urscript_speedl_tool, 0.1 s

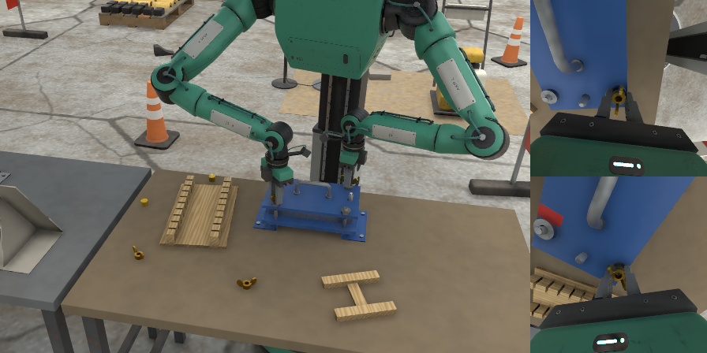R 45 911 1334, 0 100 0, 51 0 -86, 21. L 277 908 1429, 0 100 0, 41 0 91, 23. Base. Camera 1879, 1 53 85, 100 -1 0

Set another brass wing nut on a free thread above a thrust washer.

speedl(in_tool([-0.004, 0.010, 0.000, 0.00, 0.00, 0.00]), a=5) # right
rq_move(252) # right
speedl(in_tool([0.003, 0.000, -0.001, 0.00, 0.00, 0.00]), a=5) # left
rq_move(255) # left
set_base([0.000, 0.000, 0.00])
